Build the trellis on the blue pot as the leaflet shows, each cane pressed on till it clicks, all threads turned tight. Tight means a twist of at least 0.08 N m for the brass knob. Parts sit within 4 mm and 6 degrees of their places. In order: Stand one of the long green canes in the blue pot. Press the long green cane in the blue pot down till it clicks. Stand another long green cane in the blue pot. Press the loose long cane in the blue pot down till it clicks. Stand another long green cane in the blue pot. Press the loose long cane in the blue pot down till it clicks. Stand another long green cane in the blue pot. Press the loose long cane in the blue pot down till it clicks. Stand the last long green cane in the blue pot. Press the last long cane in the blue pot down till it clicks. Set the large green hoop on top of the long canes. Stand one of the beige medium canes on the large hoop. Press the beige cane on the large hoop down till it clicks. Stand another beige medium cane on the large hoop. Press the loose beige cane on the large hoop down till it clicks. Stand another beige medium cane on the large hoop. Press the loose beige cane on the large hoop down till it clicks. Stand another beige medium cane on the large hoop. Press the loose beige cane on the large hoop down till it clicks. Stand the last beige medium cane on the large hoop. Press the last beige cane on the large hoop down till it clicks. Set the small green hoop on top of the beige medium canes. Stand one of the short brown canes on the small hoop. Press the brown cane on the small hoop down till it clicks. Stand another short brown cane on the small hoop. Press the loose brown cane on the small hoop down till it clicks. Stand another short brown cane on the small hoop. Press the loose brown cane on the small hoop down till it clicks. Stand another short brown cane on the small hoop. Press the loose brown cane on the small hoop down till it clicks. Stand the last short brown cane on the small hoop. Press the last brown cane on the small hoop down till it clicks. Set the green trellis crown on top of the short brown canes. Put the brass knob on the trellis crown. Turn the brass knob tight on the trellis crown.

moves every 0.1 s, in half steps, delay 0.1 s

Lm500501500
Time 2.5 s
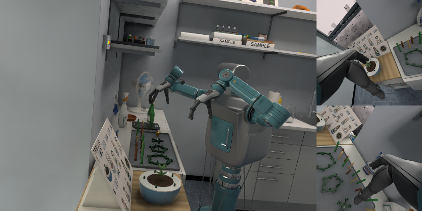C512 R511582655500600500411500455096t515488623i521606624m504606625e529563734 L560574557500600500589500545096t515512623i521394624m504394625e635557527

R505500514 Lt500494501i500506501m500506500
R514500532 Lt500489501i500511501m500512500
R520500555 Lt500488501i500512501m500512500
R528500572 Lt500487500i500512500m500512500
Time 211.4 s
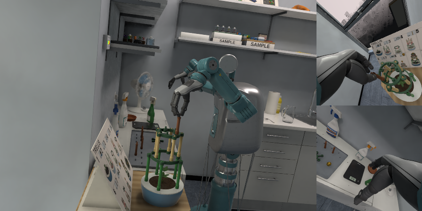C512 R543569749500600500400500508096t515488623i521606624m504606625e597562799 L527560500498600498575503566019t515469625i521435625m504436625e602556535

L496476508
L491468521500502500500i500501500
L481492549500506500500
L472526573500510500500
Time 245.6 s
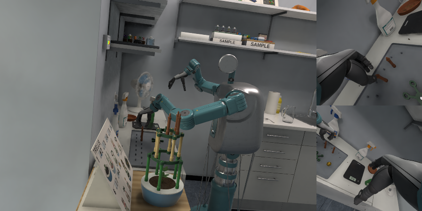C512 R543569749500600500400500508096t515488623i521606624m504606625e597563799 L489629670497600501595503469021t515471624i521435625m504435626e549592598

L500546500
L500526500
L500512500
hold
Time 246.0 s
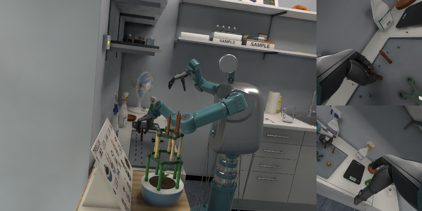C512 R543569749500600500400500508096t515488623i521606624m504606625e597562799 L489639670497600501595503469021t515471624i521435625m504435626e551596598

hold
hold
Lt500496500i501503500m499504499
hold
Li500503500m500504499
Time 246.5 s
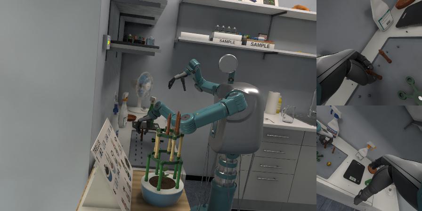C512 R543569749500600500400500508096t515488623i521606624m504606625e597562799 L489639670497600501595504469016t515468624i522437625m504438625e551596598

Lt500496500i500503500m500504499
Lt500496500i499503500m500504499
Lt500496500i500504499m500504499
Lt501495500i499504499m500504499
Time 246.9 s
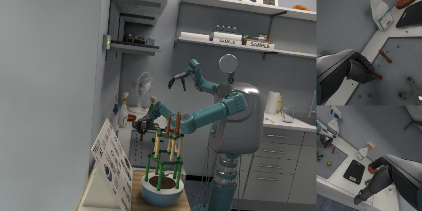C512 R543569749500600500400500508096t515488623i521606624m504606625e597563799 L489639670497600501595504469008t515464624i522441625m504442624e551596598

Li500505499m501504499
Lt500494499m501504499
Lt500492498m501504499
Lt500491498i499505499m500504499
